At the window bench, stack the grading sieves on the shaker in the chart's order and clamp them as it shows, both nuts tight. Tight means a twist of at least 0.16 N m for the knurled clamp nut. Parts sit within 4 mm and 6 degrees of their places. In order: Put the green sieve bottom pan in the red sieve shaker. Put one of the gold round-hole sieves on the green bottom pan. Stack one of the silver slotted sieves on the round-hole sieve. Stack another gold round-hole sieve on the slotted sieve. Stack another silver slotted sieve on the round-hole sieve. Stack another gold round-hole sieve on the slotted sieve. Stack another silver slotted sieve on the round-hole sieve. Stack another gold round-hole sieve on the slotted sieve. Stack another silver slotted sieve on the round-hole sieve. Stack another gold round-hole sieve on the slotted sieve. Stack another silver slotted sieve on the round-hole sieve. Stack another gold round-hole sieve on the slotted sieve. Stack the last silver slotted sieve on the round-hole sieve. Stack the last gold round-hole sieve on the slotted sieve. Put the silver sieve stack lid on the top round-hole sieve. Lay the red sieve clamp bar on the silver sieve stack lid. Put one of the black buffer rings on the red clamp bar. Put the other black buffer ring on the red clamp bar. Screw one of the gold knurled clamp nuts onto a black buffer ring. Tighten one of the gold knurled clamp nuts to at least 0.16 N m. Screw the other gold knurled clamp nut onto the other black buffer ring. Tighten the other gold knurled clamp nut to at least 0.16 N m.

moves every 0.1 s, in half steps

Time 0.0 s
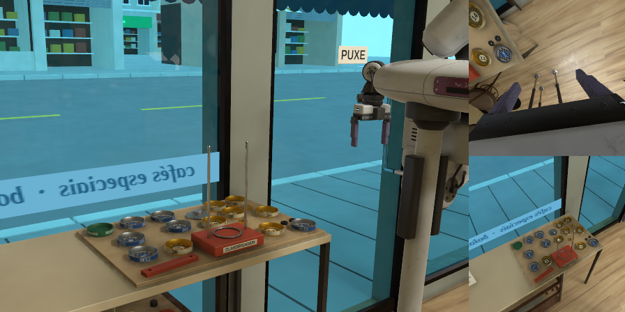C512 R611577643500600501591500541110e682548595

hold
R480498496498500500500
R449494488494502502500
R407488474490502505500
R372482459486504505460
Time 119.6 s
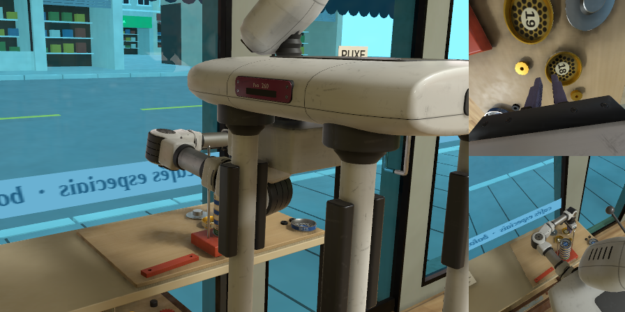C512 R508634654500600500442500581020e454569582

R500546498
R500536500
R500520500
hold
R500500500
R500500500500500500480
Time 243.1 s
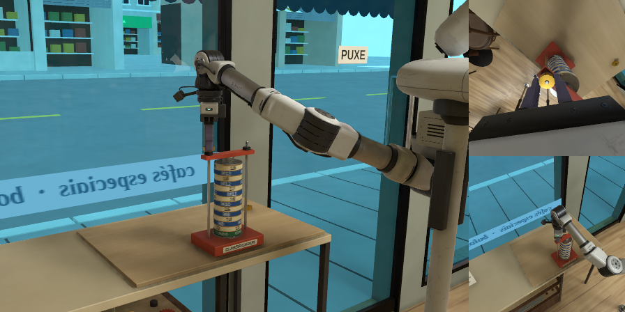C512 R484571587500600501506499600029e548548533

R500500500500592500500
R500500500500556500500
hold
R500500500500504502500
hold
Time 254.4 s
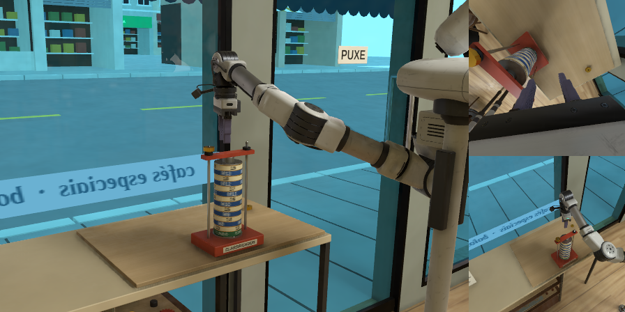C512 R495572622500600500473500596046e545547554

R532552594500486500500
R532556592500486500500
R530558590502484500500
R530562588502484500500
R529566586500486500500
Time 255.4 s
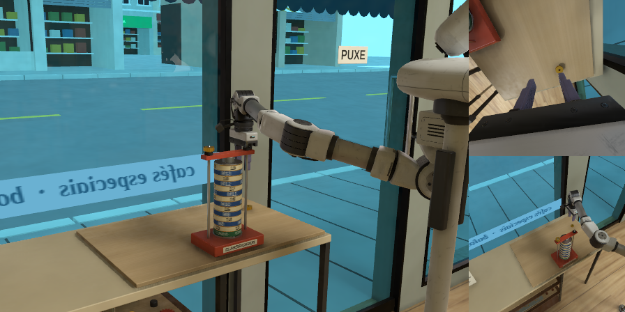C512 R511605666500600500448501586046e546562585

R524588564500488500500
R519594553500490500500
R515596539502492500500
R510584523
R505568512
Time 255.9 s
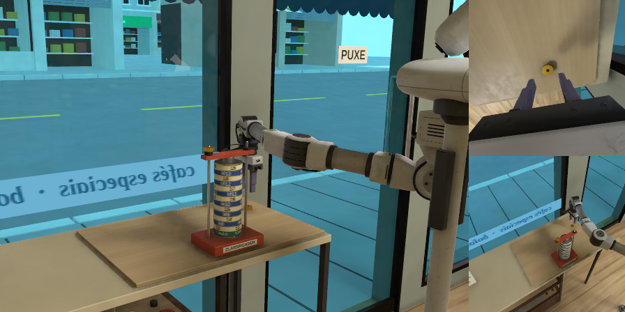C512 R515628678501600499442501581046e548573595

R500542504
R500522500
R498508500
hold
R500502500
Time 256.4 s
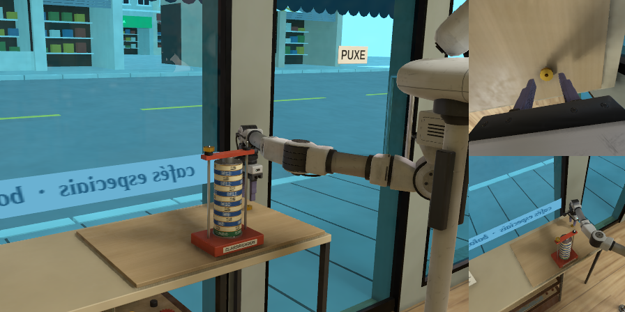C512 R515634679500600500442500581046e548577595

hold
hold
hold
R502520500
R502540500
R502546500
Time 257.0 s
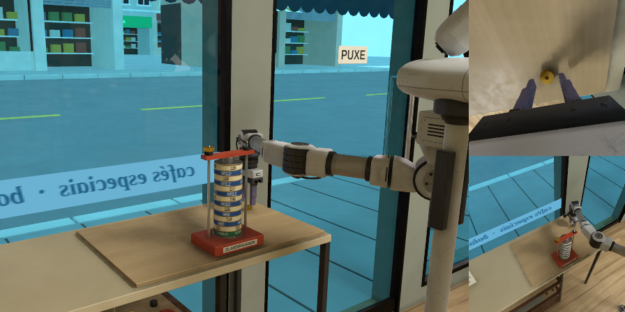C512 R516640679500600500442500581046e548578594

R500536502
R500520502
hold
R500502498
R500500498500500500460
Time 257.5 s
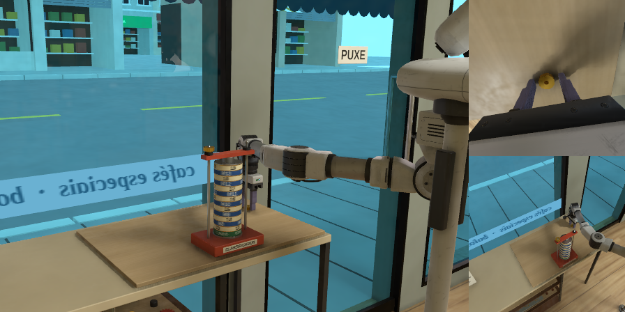C512 R516643679500600500442500581046e548581595

R500500500500500500460
R500500500500500500460
hold
hold
R500500500500500500468
R500498500
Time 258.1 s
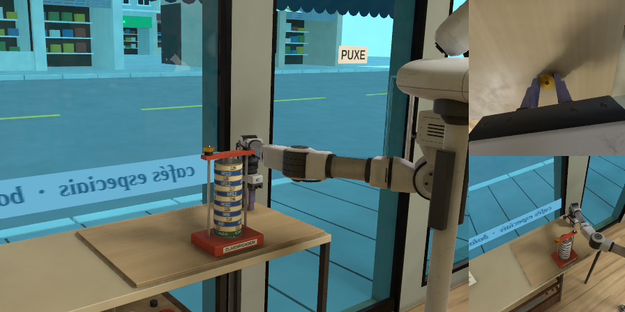C512 R516643679500600500442500581029e548581595

R500488500
R500474500
R500454500
R500444500
R500458500
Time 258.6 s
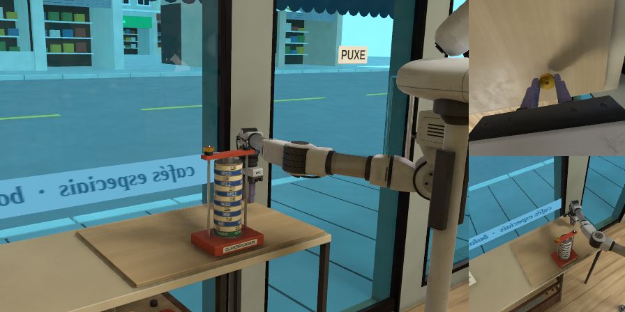C512 R515635679500600500442500581029e548577594

hold
R500498502
hold
R500494498500498500500
R501474490500488500500
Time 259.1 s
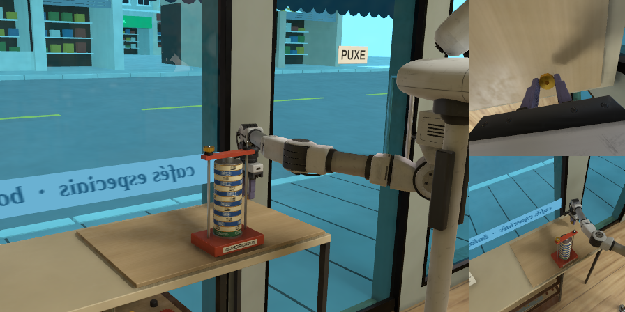C512 R516633679500600500442500581029e548576595

R504450480500478500500
R507428469500468500500
R509420461500464500500
R506416457500462500500
R504416453498460500500
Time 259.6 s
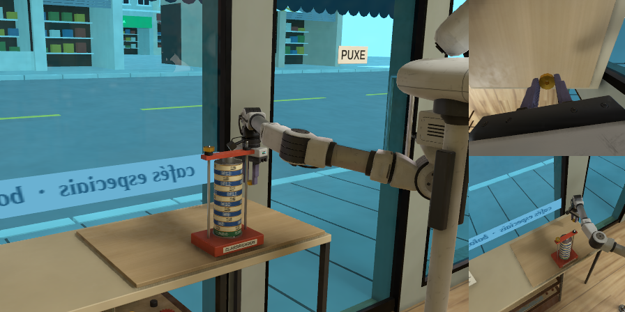C512 R517616671500600500422500563029e545567585

R504418450498460498500
R504422448500460498500
R499426442500462500500
R499428438500462500500
R496430434500462500500
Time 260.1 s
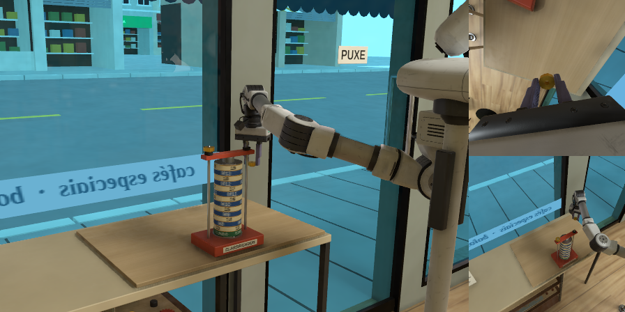C512 R518596657500600500405500532029e544556572

R494434432500460498500
R494436430498460498500
R494438428498460500500e505472445
R494440426500462500500
R492440424500462500500
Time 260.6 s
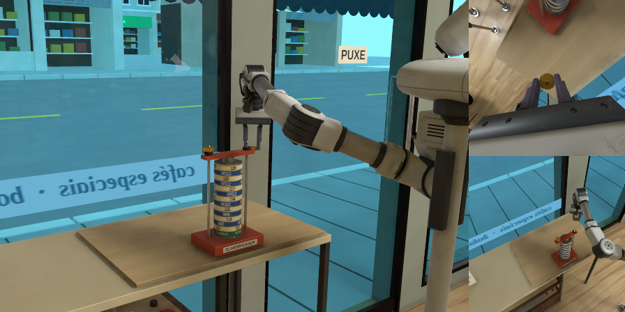C512 R516580639500600500400500497029e545548557

R492442424500462498500
R492444424500460498500
R489448423500460500500
R491450418498462500500
R491454416498462500500
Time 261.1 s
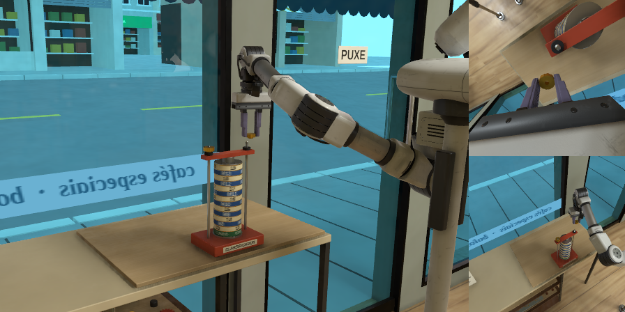C512 R514566619500600500407500464029e550540542

R491458420500462500500
R492472432500468500500e512496453
R495486446500476498500e501514466
R497502470e498512478
R499508490498496500500e503500490
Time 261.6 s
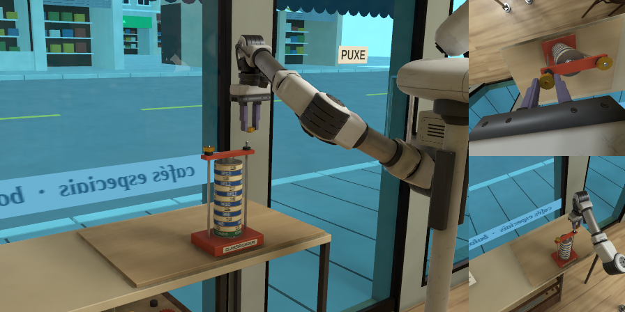C512 R513560604501600501418501442029e552539532

Re504494496
R500504500
hold
hold
hold
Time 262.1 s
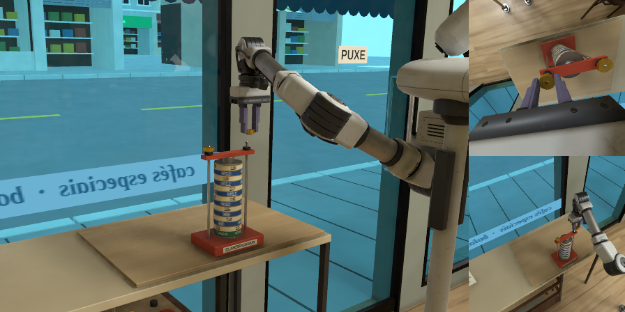C512 R513561603500600500419500442029e553539531

hold
R500500502
R497504506
R495506508
R495506508
R495506506
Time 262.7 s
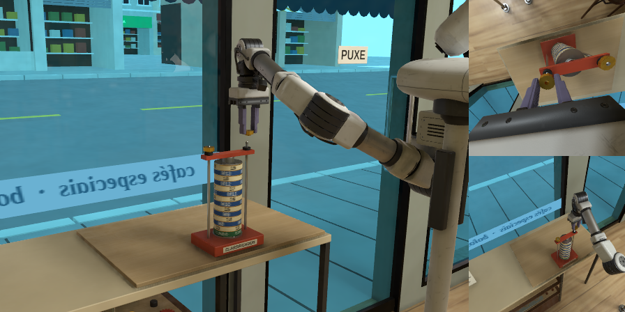C512 R512562605500600500419500442029e552539532

R497508506
R497508506
R498508504
R498508502
R498508502
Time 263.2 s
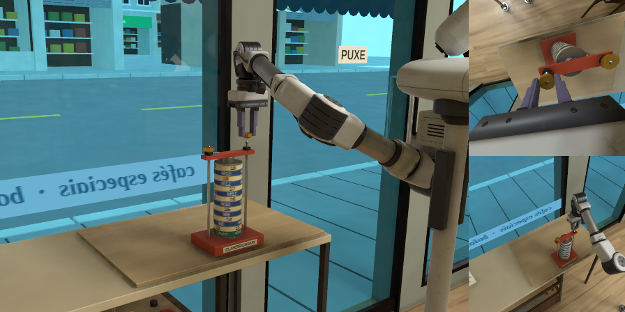C512 R511565606500600500419500442029e551540533

R498508502
R500506502
R500506500
R500508500
R500508500
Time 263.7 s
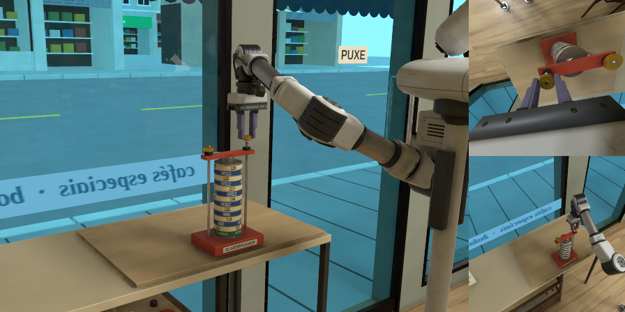C512 R511567606500600500419500442029e551541533

R500508500
R502508498
R500510500
R500510502
R500510502
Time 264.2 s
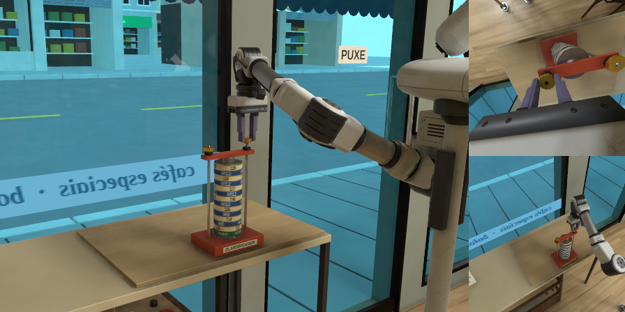C512 R511568606500600499419500442029e551542532

R500498500
R498492500
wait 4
R500498502
R500500502
R500502502
R500504502
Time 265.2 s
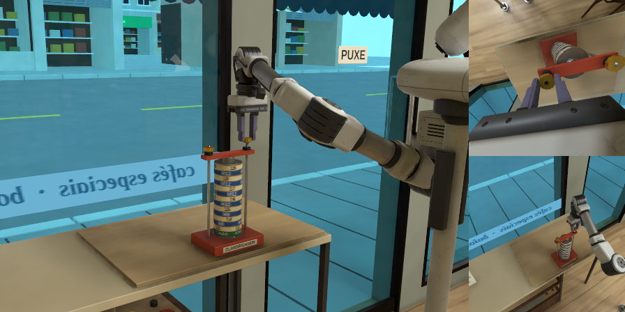C512 R511568606500600499419500442029e551542532

R500506500
hold
hold
R500502502
hold
R498504502
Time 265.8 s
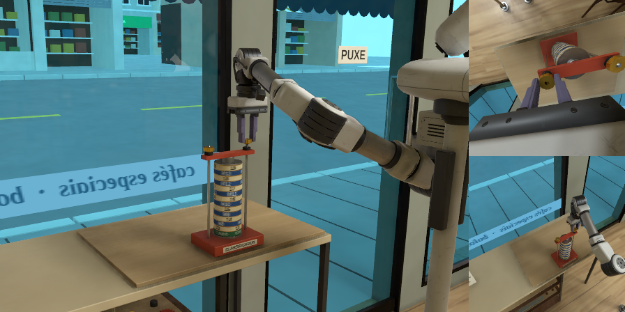C512 R511569606500600499419500442029e551542532

R498504502
hold
R500504502
hold
hold
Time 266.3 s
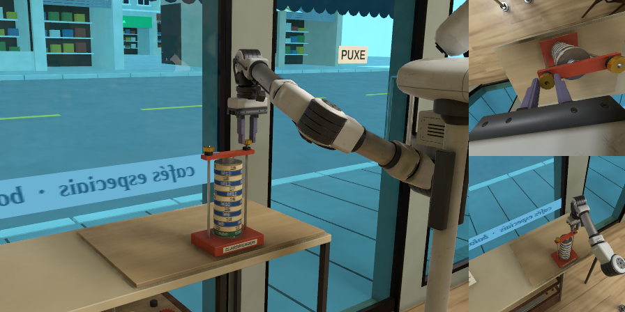C512 R511570606500600499419500442029e551542532

R498502502
hold
R498504502
R498504502
hold
R498506502
hold
R500504502
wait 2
R500504500
hold
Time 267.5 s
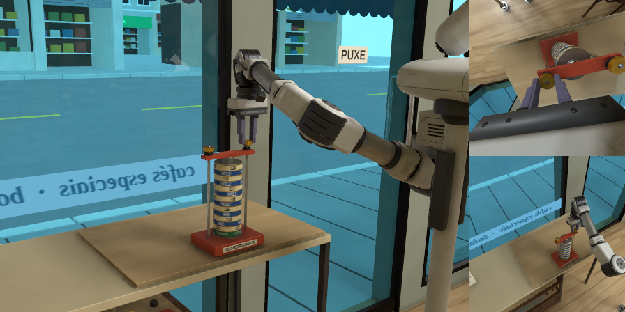C512 R511570606500600499419500442029e551543531

hold
R498504502
hold
R500504502
hold
R502504502
hold
R502504500
hold
R500504498
R500504498500500500500
hold
R498504498
R496504500
hold
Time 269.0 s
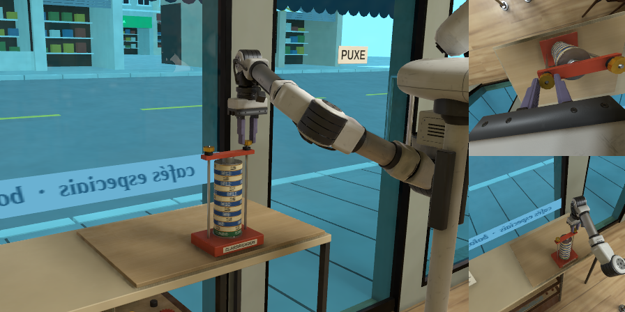C512 R511570606500600500419500442029e551543531

hold
R494504502
R494504504
R496504504
R498504504
R500506502
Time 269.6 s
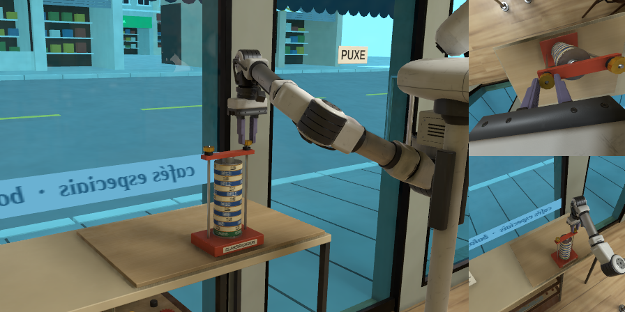C512 R511570606500600499419500442029e551543532

R502504502
R502504500
hold
R502504498
R502504498500500500500
R500504498
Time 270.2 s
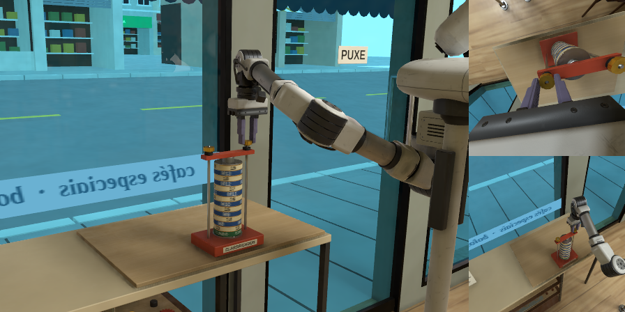C512 R511570606500600500419500442029e551543531

R502504500
R504504498
R506504498
hold
R500500500500500500500
hold
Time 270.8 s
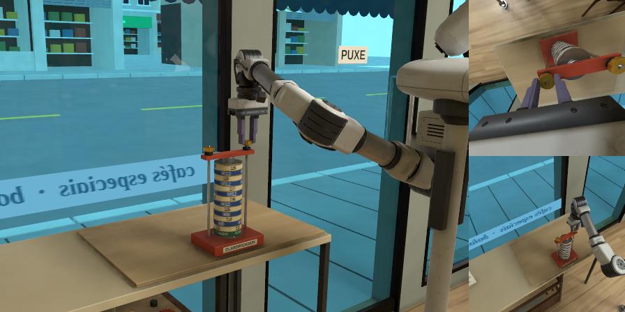C512 R511570606500600501419500441029e551543530

hold
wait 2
R502494500500534500500
R500494500500572500500
R500494500500600500500
R500494500500610500500e498502502
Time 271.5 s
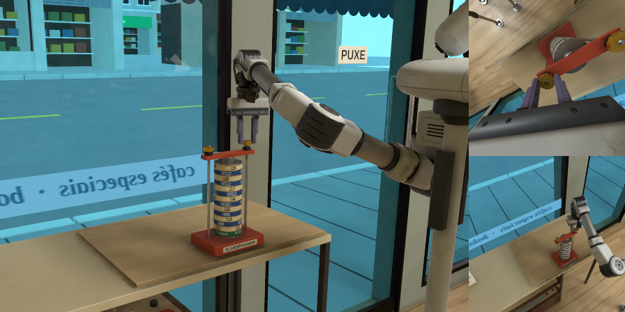C512 R511570606500600501402500479029e549545531

R500494500500616500500
R500494500500618500500e498500502
R500494500500618500500e502494500
R500494500500618500500
R502494500500618500500e500498502
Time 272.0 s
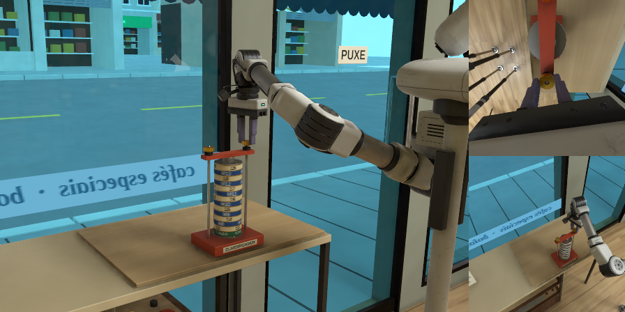C512 R511570606501600500432500573029e549546532

R502494500500618500500e502496500
R502494500500618500500
R502494500500618500500e502494502
R500494500500618500500
R502494500500616500500e496504504
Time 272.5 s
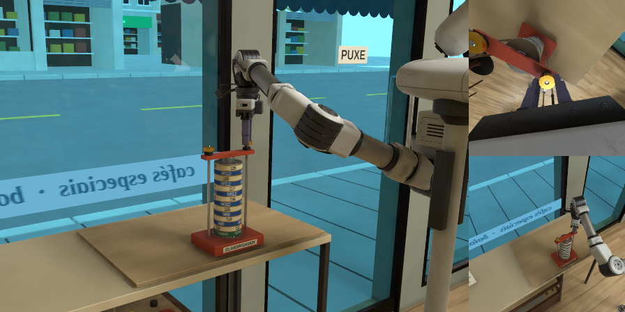C512 R511570606501600500528500596029e549546532

R502494500500606500500
R502494500500590500500
R502494498500556500500
hold
hold
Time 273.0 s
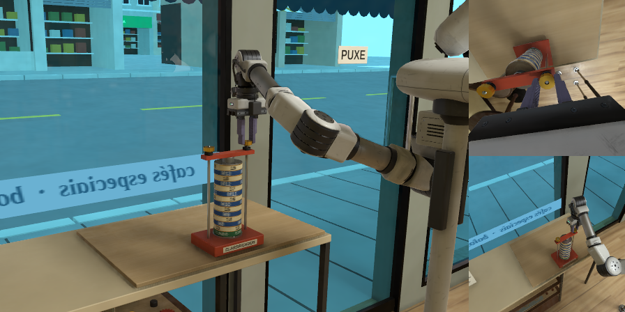C512 R511570606501600499580500561029e548549533

hold
R502498498500500500500
hold
hold
hold
R500498500500500500500
hold
hold
hold
R500500500
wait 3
R500500500500500500514
R500500500500500500509
hold
hold
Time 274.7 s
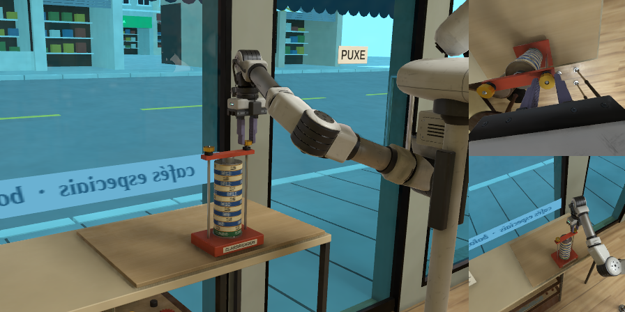C512 R511570606501600500580500561037e548549533

hold
hold
R500498500500496500500
R500496500500468500500
R500496500500434500500
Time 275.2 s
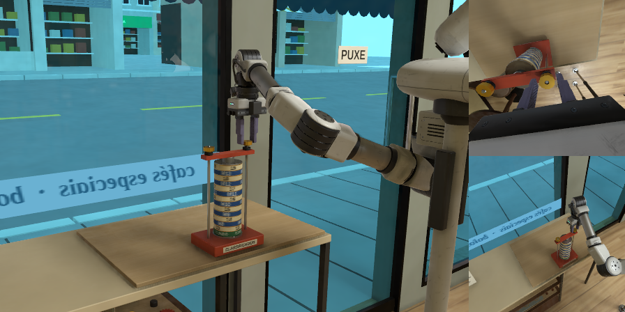C512 R511570606501600500574500567038e548548533

R500498498500404500500
R500500498500388500500
R500500500502380502500
R500500502500380502500
R500500500500380500500
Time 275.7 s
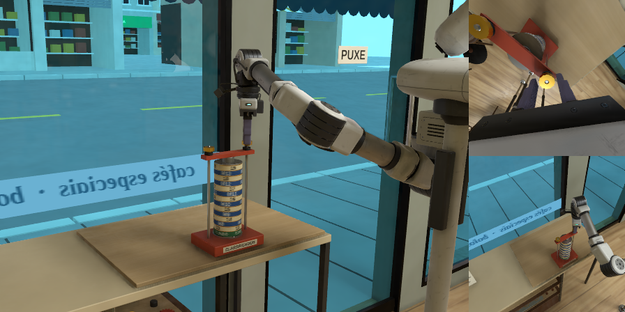C512 R511570606500600500489500599038e551543531

R500500500500380500500e510480497
R500500500502378500500e506490498
R500500500500380500500e502496498
R500500500500380500500e498502500
R500500500500380500500
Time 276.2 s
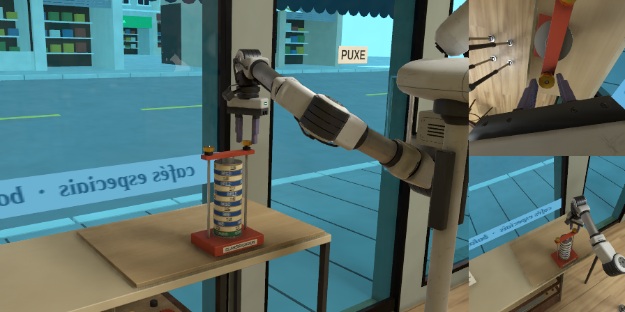C512 R511569606500600500408500538038e552540531

R500500500500378500500e498504500
R500500500500378500500
R500500502500380500500e496506500
R500500500500380500500e500500500
R500500500500380500500e498504498
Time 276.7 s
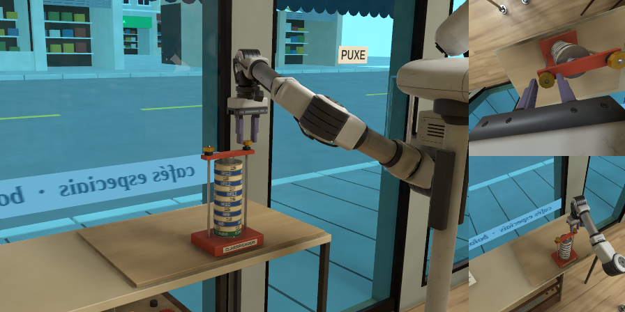C512 R511570606500600500422500438038e552540531

R500500498500378500500e500500498
R500500500500378500500e502498498
R500500500500380500500e500500500
R500500500500380500500e500498500
R500500502500380500500e498504500
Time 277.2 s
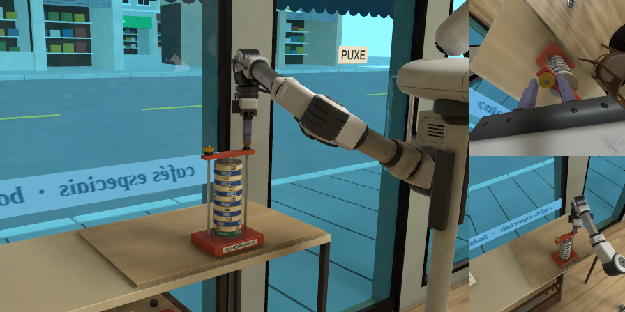C512 R511570606501600500516500401038e552540531

R500500500500378500500e502498498
R500500500500380500500e498502500
R500500500500380500500e500500498
R500500502500380500500e500500500
R500500500500390500500e502496500
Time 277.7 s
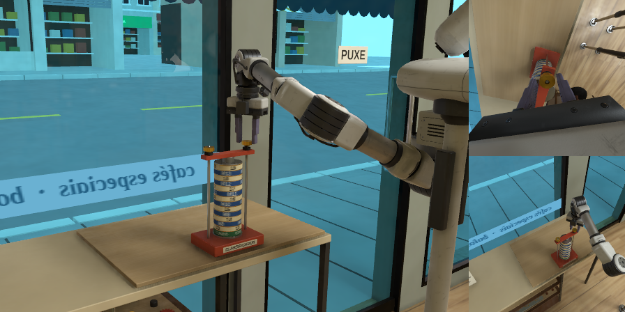C512 R511570606500600500594500466038e552540531

R502500500500404500484e500498500
R500500500500440500500
R500500500500476500500
hold
R500500500500500500500
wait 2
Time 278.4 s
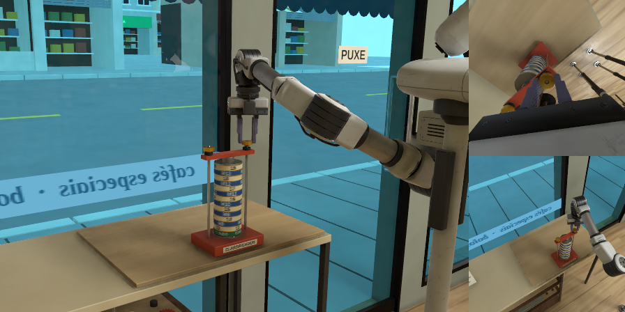C512 R511570606500600500599500512029e552540531

R500500500500536500500
R500500500500572500500
R500500500500600500500
R500500500500612500500
R500500500500620500500
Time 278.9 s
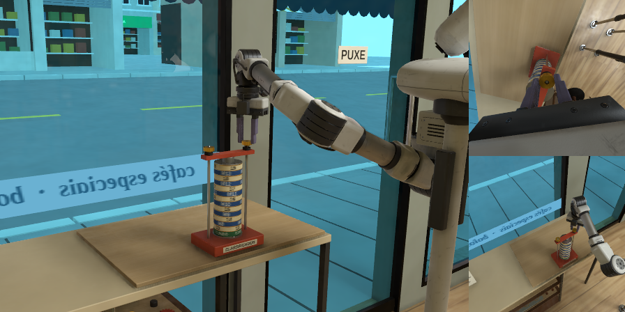C512 R511570606500600500587500451029e550544531

R500500500500620500500e496506502
R500500500500620500500
R500500500500620500500e502498500
R500500500500620500500e502498500
R500500500500620502500
